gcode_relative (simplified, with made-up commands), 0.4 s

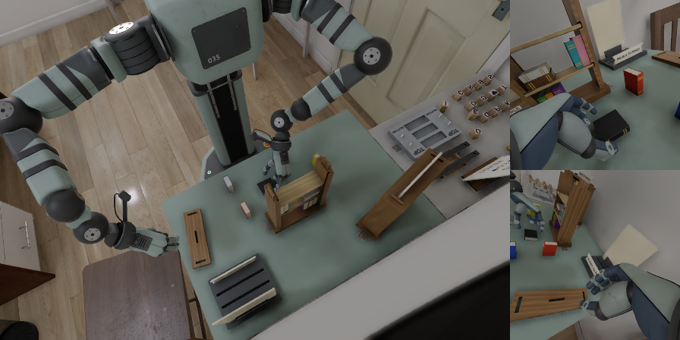R 442 -357 141, -18 25 -95, 81 58 0, 19, tips 13 24 104, 20 55 105, 5 55 106, -8 34 55. L 380 -20 29, 0 -49 -87, -100 1 0, 38, tips 13 -5 104, 13 -73 105, 5 -37 63, -8 -34 55. Base. Camera 748 -182 891, -44 14 -89, 46 88 -9

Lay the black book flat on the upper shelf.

T1 G91 G1 X0.0 Y0.0 Z0.0 A0.0 B0.0 C0.0 S18.8
T2 G91 G1 X0.8 Y0.4 Z-15.2 A0.2 B0.1 C-0.7 S37.7
